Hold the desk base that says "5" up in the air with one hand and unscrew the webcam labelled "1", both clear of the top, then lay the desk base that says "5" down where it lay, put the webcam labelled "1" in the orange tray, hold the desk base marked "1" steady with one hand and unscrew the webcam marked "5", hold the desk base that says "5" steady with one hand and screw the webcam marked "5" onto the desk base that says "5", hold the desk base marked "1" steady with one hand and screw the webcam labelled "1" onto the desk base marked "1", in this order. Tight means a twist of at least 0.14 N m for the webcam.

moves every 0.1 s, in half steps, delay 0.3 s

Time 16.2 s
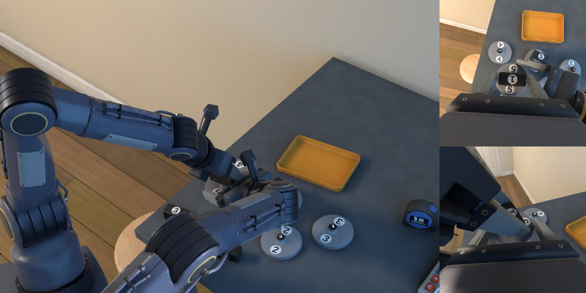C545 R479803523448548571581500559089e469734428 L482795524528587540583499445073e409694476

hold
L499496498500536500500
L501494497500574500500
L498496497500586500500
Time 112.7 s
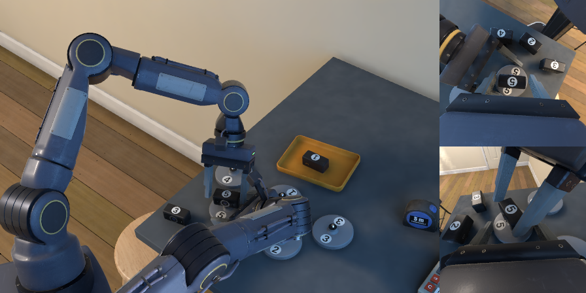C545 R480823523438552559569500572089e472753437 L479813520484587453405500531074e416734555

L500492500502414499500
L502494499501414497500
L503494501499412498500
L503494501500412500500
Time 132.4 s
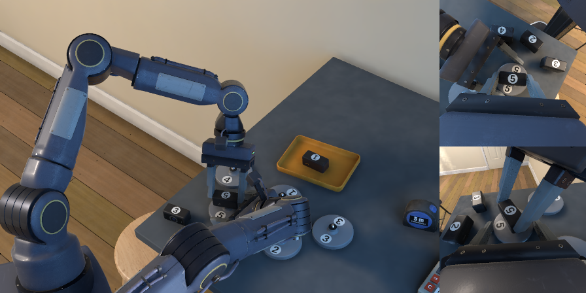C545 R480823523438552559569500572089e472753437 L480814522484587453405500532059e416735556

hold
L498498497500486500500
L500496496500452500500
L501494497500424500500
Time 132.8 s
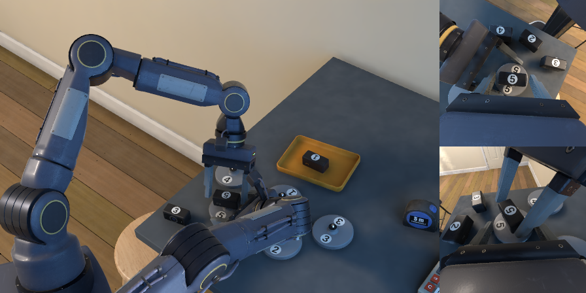C545 R480823523438552559569500572089e472753437 L480815521484587453405500532074e416735556

L502492499500412500500
L502492499500412500500
L502492499500412500500
L503492501500414500500
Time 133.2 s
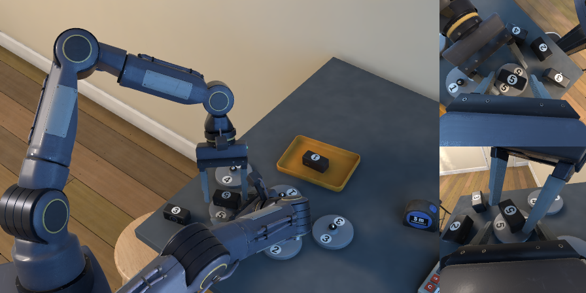C545 R480823523438552559569500572089e472753437 L480814521508587451401500485074e406727554

L503494501502412499500
L502496499502414499500
L500498500502422499500
L499498503500432500500
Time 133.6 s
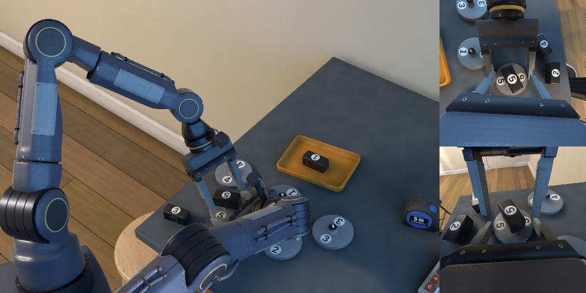C545 R480823523438552559569500572089e472753437 L481813521536587466431500427074e398714545

L501498502499444498500
L500498500500456500500
L497498499500464500500
L497496499502468499500
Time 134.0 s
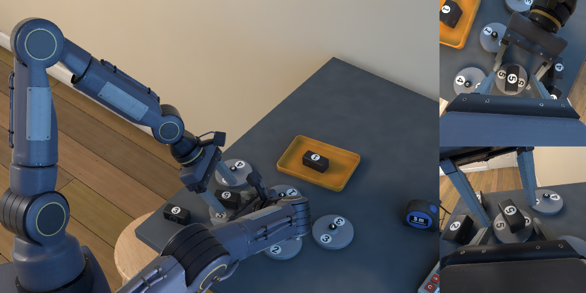C545 R480823523438552559569500572089e472753437 L481813522549587488477500403074e400704532

L498498501500468500500
L499498498500466500500
L499500498501466502500
L499500498503466501500
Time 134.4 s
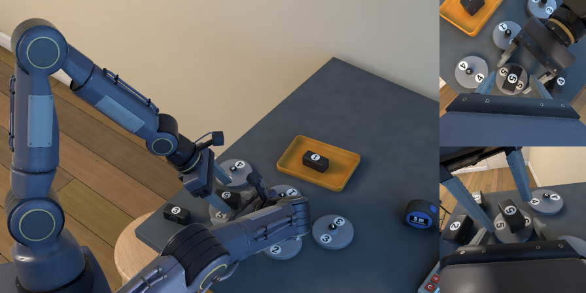C545 R480823523438552559569500572089e472753437 L481813522550587501502500400074e405699520

L498500501502464499500
L498498501502464499500
L498500501500456500500
L497502502500436500500
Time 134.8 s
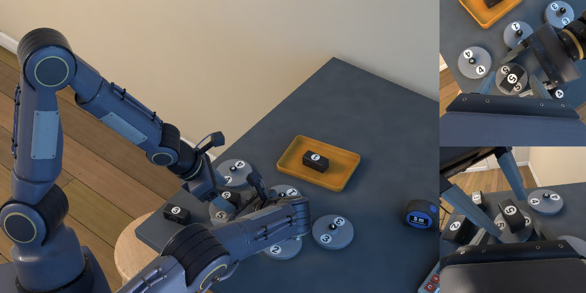C545 R480823523438552559569500572089e472753437 L481813522548587514528500404074e413696503

L497502502502420499500
L497500499502412499500e551544354
L497502499502418499500
L496502500502436499500
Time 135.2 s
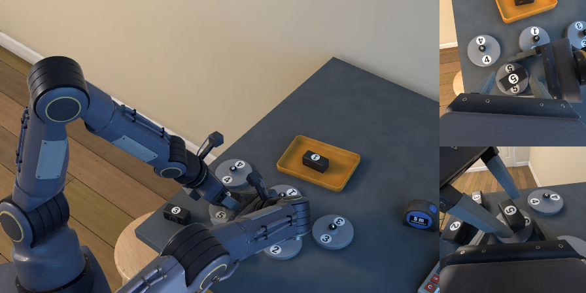C545 R480823523438552559569500572089e472753437 L481814523537587533567500426074e422699478

L496502497500458500473
L497500499500480500500
L497498499500494500500
hold
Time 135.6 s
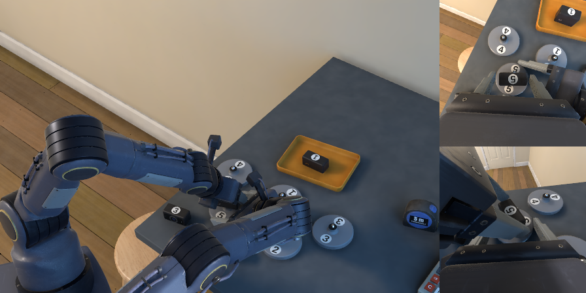C545 R480823523438552559569500572089e472753437 L480815523517586547594500466074e429708459

hold
hold
hold
hold
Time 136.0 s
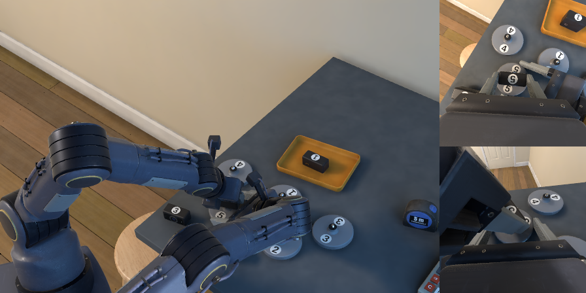C545 R480823523438552559569500572089e472753437 L480815523516586548595500468059e430708458

L499500498500538500500
L501500497501574502500
L499500498498588501500
L498502497499584503500
L498502497501574502500
L500502496498566501500
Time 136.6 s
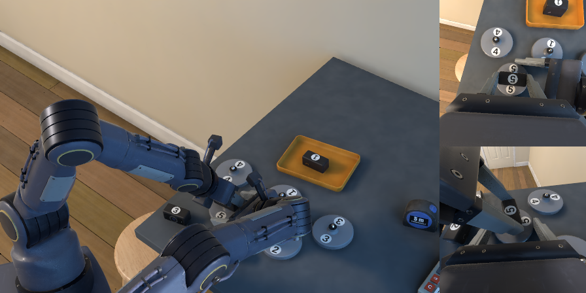C545 R480823523438552559569500572089e472753437 L481815523535586536572500431059e424700474

L497502495499558503500
L497502495501548502500
L497502495500540500500
L497502495500534500500
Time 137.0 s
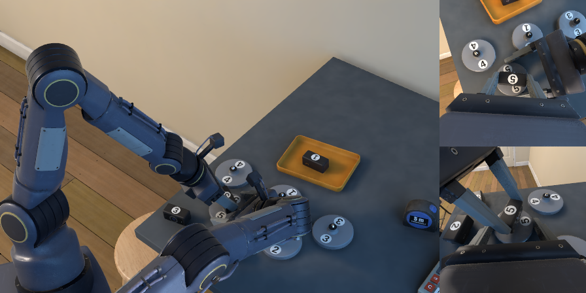C545 R480823523438552559569500572089e472753437 L481815523548587515530500405059e415696502

L497502495501534502500
L497502495501534502500
L497502495500536500500e475528567
L497502495500538500500
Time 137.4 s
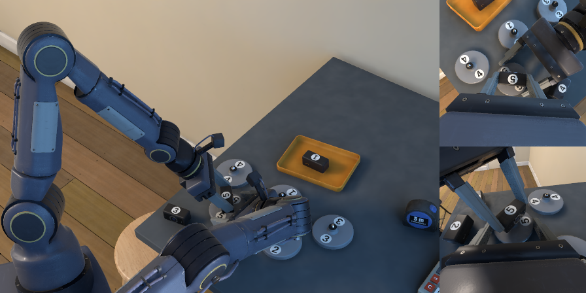C545 R480823523438552559569500572089e472753437 L481814522550586502503500400059e407699520

L497502495501540502500e483528551
L497502495501542502500
L497502495501550502500
L496502493498568501500
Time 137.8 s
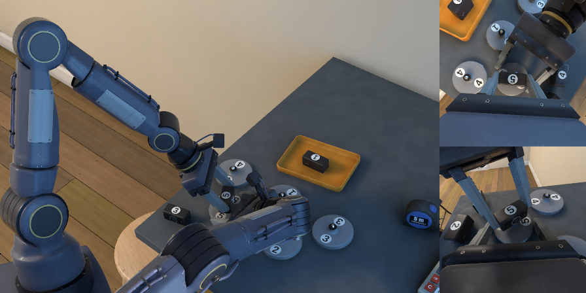C545 R480823522438552559569500572089e472753437 L481814522549586488475500403059e400705534

L496502493498584501500e500560566
L495502491500588500500e516562557
L495502491500588500500
L495502491500588500500
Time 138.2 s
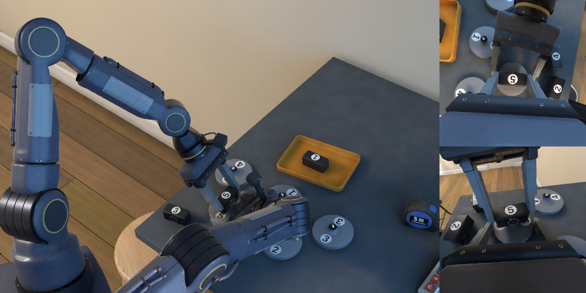C545 R480823523438553559569500572089e472753437 L481814522537587466433500426059e398715546

L493502492500588500500
L494502494500588500500
L494502494498582501500
L494502494498564501500
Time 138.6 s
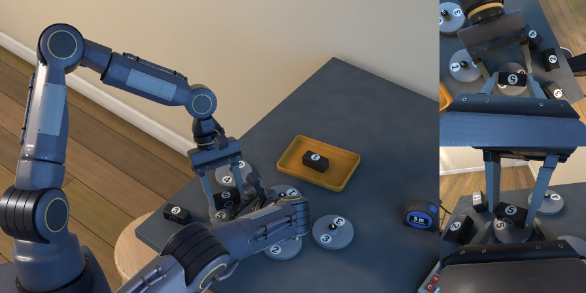C545 R480823523438552559569500572089e472752437 L480814521509587451402500482059e405727555

L494502494500542500515
L495502496498518501500
L497502495498504501500
hold
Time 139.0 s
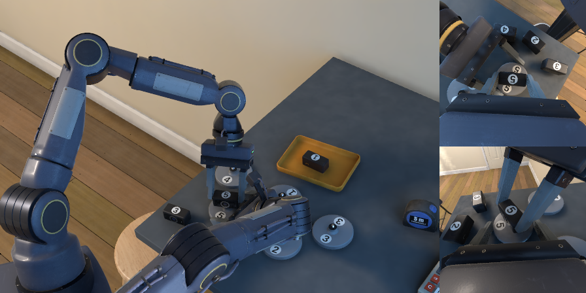C545 R480823523438552559569500573089e472753437 L480814522485587453405500530059e415735556

hold
hold
hold
hold
hold
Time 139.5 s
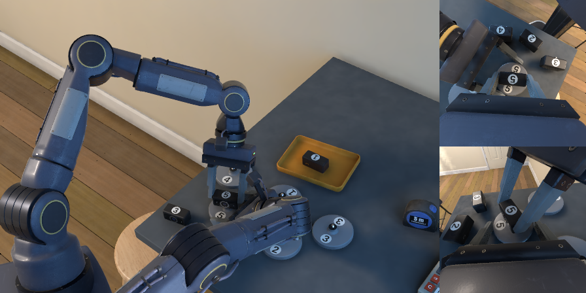C545 R480823523438552559569500572089e472753437 L480814522484587453405500532059e416736556

hold
L498498497500482500500
L500496496500448500500
L502492499500422500500
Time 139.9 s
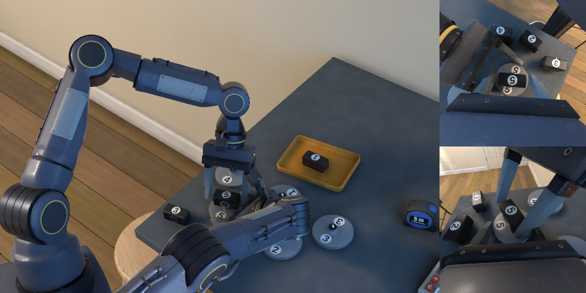C545 R480823523438552559569500572089e472753437 L480815521484587453405500532074e416736556

L502492499500414500500
L502492499500410500500
L502492499502412499500
L503492501502410499500
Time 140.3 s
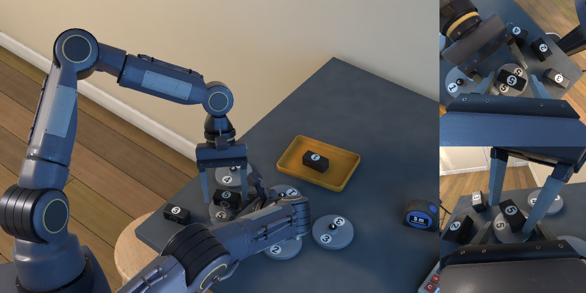C545 R480823523438552559569500572089e472753437 L480814521508587451401500483074e405727555

L503494501500410500500
L503496501500418500500
L501498502502426499500
L499498503502432499500
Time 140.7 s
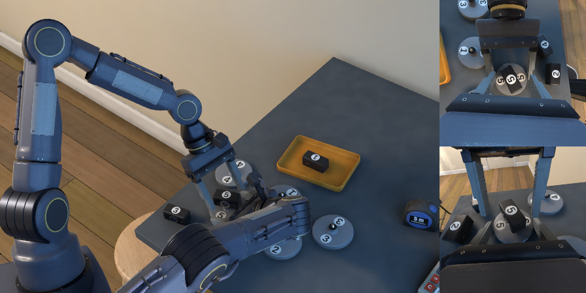C545 R480823523438552559569500572089e472753437 L481813521537587467433500426074e398714545

L500498500499444498500
L500498500500458500500
L498498501500464500500
L499496498500468500500
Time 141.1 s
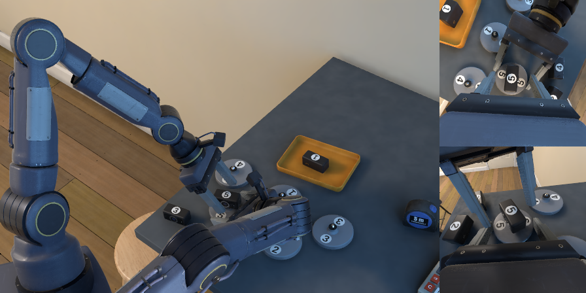C545 R480823523438552559569500572089e472753437 L481813522549587488477500403074e400704532

L497498499500468500500
L497500499500468500500
L499500498500466500500
L500498500503466501500
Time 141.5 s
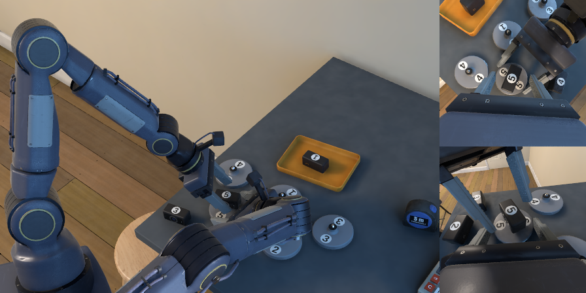C545 R480823523438552559569500572089e472753437 L481813522550587501502500400074e405699520

L498498501503466501500
L498498501502466499500
L498500501500458500500
L497502502501438502500
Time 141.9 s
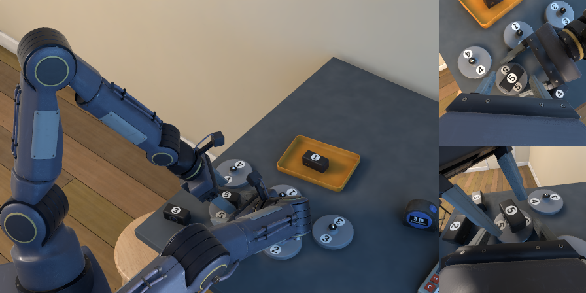C545 R480823523438552559569500572089e472753437 L481813522548587513527500404074e412696504

L497502502502422499500
L497500499502414499500e551542354
L497502499502418499500
L497502499502434499500
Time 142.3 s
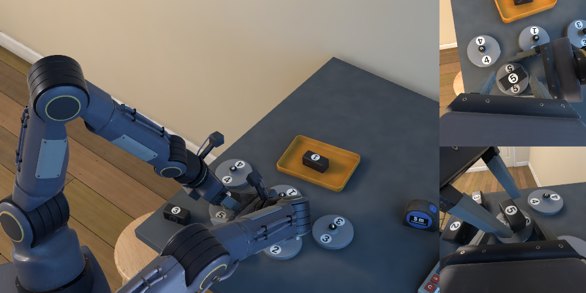C545 R480823523438552559569500572089e472753437 L481814523537587532566500425074e422699479

L496502497500452500473
L496500497500476500500
L497500499
hold
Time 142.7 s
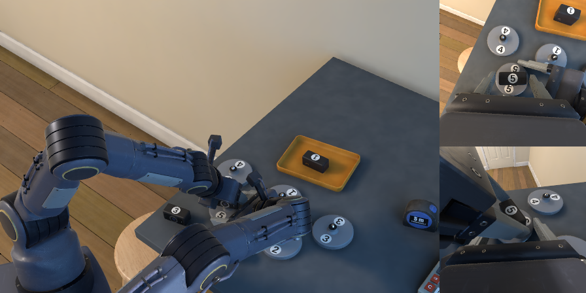C545 R480823523438552559569500572089e472753437 L481815523517587547594500466074e429708459

hold
hold
hold
hold
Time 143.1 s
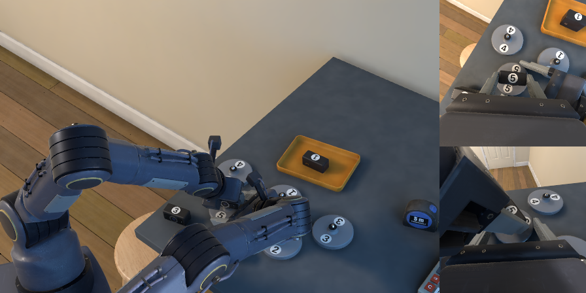C545 R480823523438552559569500572089e472753437 L481815523516586548595500468059e430709458

L500500500500536500500
L500500500500574500500
L499500498500588500500
L499502498499586503500
L498502497499576503500
L498502497498562501500
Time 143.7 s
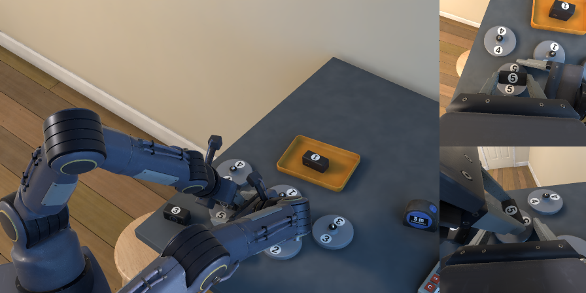C545 R480823523438552559569500572089e472753437 L481815523532586539578500438060e424700473

L498502497501558502500
L498502497501548502500
L498502497500538500500
L498502497501534502500
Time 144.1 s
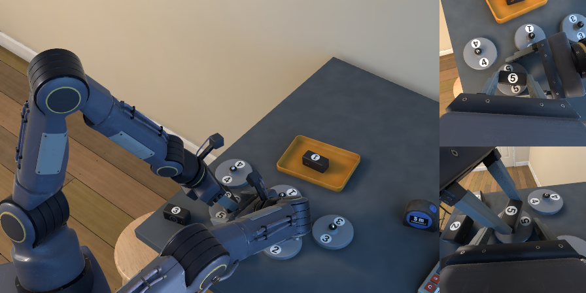C545 R480823523438552559569500572089e472753437 L481815523547587517535500406059e415696502

L498502497501532502500
L498502497500532500500
L498502497501536502500
L498502497501538502500e476530564
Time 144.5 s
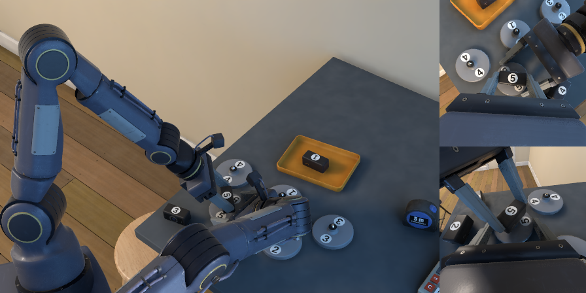C545 R480823523438552559569500572089e472753437 L481815522550587503507500400059e407699520

L498502497500540500500e482528554
L498502497500542500500
L497502495501548502500
L497502495501564502500
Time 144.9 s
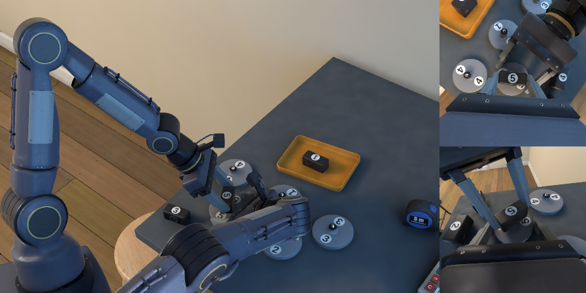C545 R480823523438553559569500572089e472753437 L481815522549587490480500402059e401705533

L497502495500580500500e499560564
L496504493500586500500
L496502493500588500500
L496502493500590500500
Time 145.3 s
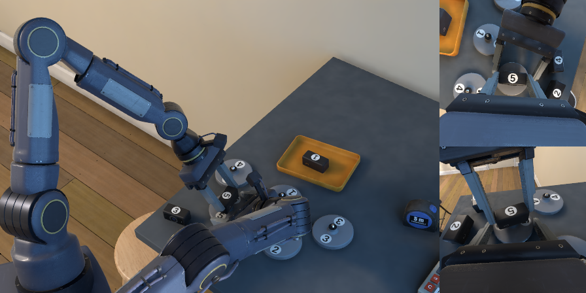C545 R480823523438552559569500572089e472753437 L481815522540587471441500419059e397715546

L496502493500588500500
L496502493500588500500
L494502494498584501500
L495502496498566501500
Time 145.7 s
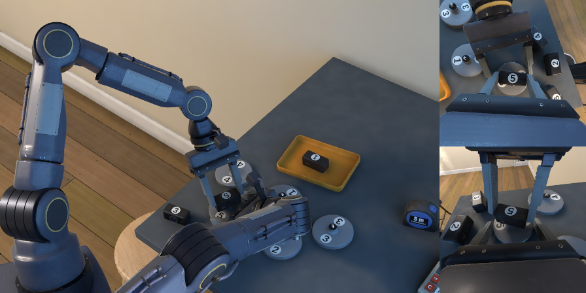C545 R480823523438552559569500572089e472753437 L480815522514587453404500472059e405727555

L495502496500546500515
L495502496500522500500
hold
L497502495498500501500
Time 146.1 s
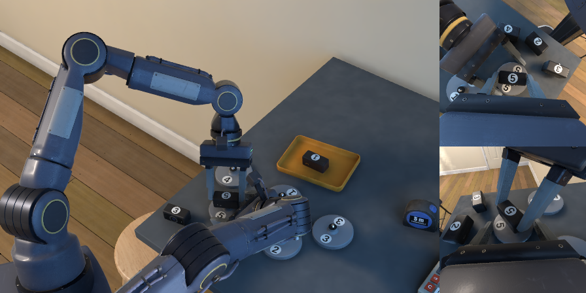C545 R480823523438552559569500572089e472753437 L480815522487587452403500526059e415735556

hold
L499498498500500500500
L499498498500490500500
L501496497500456500500
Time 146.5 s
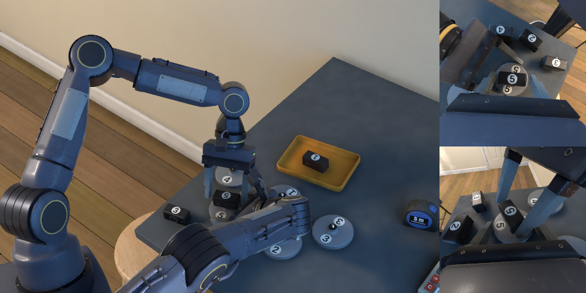C545 R480823523438552559569500572089e472753437 L480815521484587453405500532074e416736556

L501494497500426500500
L501492497502412499500
L502492499502412499500
L502492499500412500500
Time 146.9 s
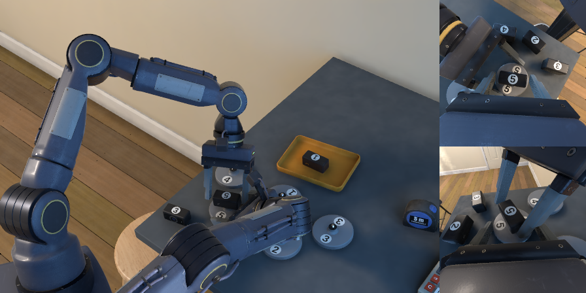C545 R480823523438552559569500572089e472753437 L480815521494587450401500511074e409732556

L502492499500412500500
L503494501500412500500
L503496501499414498500
L501498502501422497500
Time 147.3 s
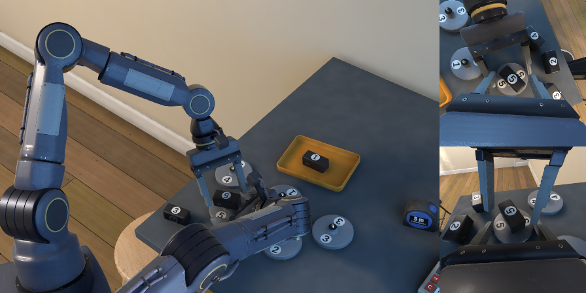C545 R480823523438552559569500572089e472753437 L481814521526587457415500448074e399718549

L500498500502432499500
L500496500500442500500
L500496500500456500500
L498498501500464500500
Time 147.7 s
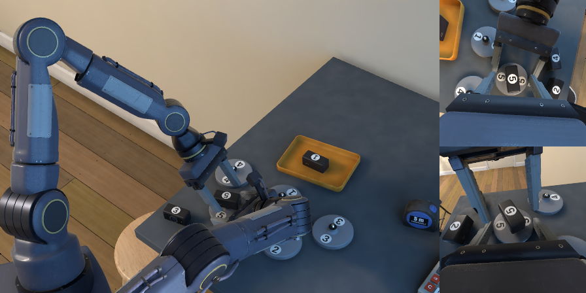C545 R480823523438552559569500572089e472753437 L481814522546587480460500408074e399707536

L497498499500466500500
L497498499500468500500
L499498498501468502500
L499500498501466502500
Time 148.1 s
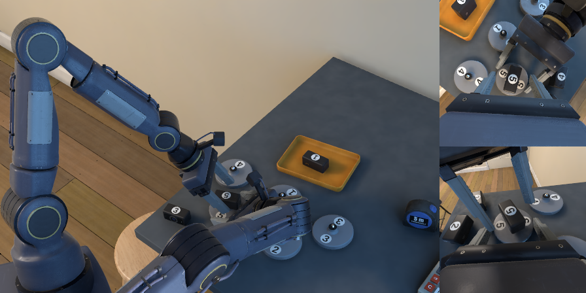C545 R480823523438552559569500572089e472753437 L481813522550586496492500400074e404701524

L500498500502466499500
L498498501502466499500
L498498501500464500500
L498500501500462500500
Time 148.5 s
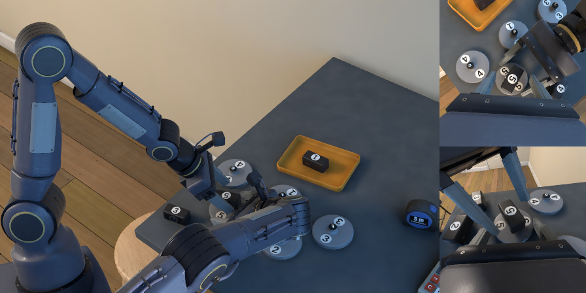C545 R480823523438552559569500572089e472753437 L481814522549587508516500401074e410697509

L497502502503444501500
L496502500503424501500
L499500498502414499500e551540354
L497502499502416499500
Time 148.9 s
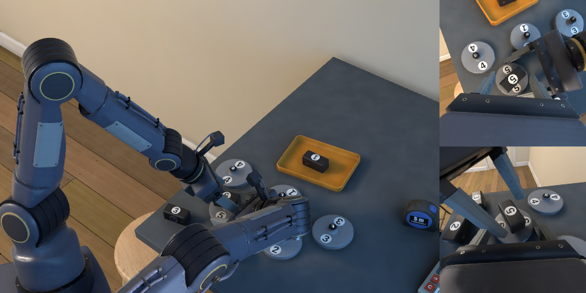C545 R480823523438552559569500572089e472753437 L481814523545587521545499410074e419697489

L496502500502430499500
L497502499500450500473
L497502499500474500500
L497500499
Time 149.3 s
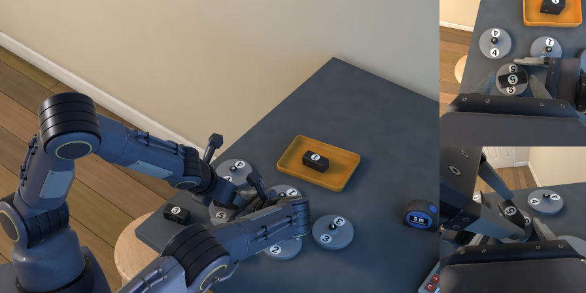C545 R480823523438552559569500572089e472753437 L481815523524587544588500452074e428706462

hold
L497498499500500500500
hold
hold
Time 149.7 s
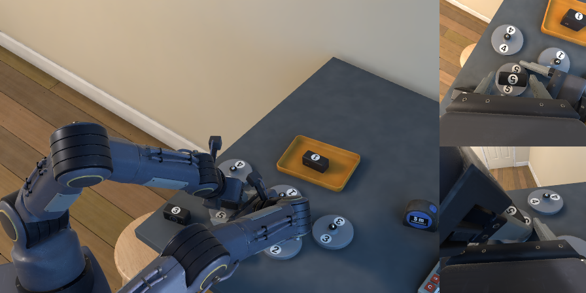C545 R480823523438552559569500572089e472753437 L481815523516587548595500468062e430708459

hold
hold
L499498498500536500500
L501500497500572500500
L499500498500584500500
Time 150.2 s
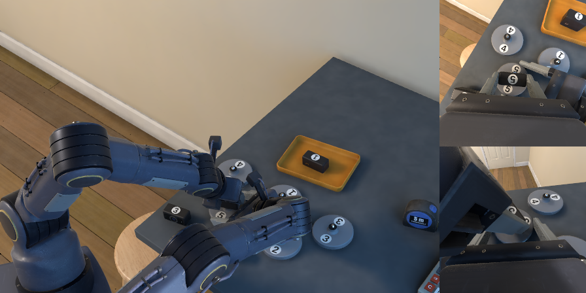C545 R480823523438552559569500572089e472753437 L481815523516586548595500468059e430708459

L501500497498582501500
L500502496498576501500
L500502496498570501500
L499502494498560501500
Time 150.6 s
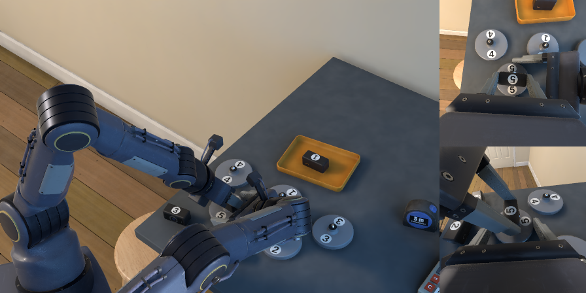C545 R480823523438552559569500572089e472753437 L481815523539587532563500422059e422699480

L497502495500548500500
L497502495500538500500
L497502495500534500500
L497502495500534500500
